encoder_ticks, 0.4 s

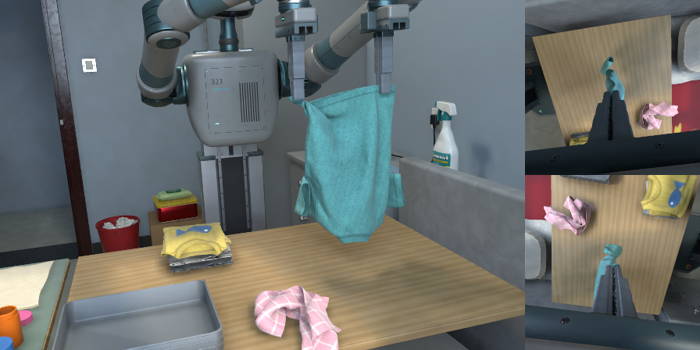R joints 112 0 -89 53 107 -104 -37, 684 43 407, 0 0 -100, -100 -5 0, 2. L joints 126 28 -116 73 121 -93 -49, 685 238 407, 0 0 -100, 100 5 0, 3. Torso joints 683. Base. Camera 1679 -246 478, -95 20 -23, 21 98 -5
3320,2049,1040,2654,3262,868,1624,2,3481,2372,724,2875,3428,992,1487,3,683,0,0,2048

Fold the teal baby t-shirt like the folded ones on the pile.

3294,2115,1061,2770,3281,951,1700,6,3503,2360,728,2875,3446,975,1499,2,683,0,0,2048
